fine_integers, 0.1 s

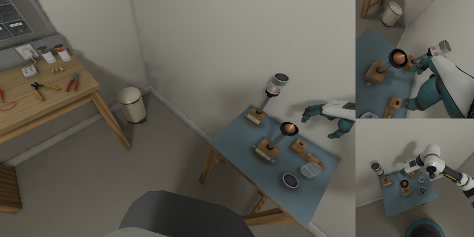R 479 -389 991, 12 -12 -99, 70 72 0, 69, tips 15 6 124, 24 89 125, 6 90 125, -10 40 66, -21 39 59. Base. Camera 94 12 1411, 60 15 -79, 23 -97 -2
47942,-38912,99058,11218,27669,-991,6890,1474,568,12445,2353,8882,12539,625,9033,12538,-1003,4025,6581,-2136,3879,5915,0,0,0

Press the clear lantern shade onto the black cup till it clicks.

46222,-43599,95954,11444,28232,-647,6528,1474,468,12445,2353,8782,12539,626,8820,12538,-1003,4025,6681,-2136,3879,6015,-1,10,6
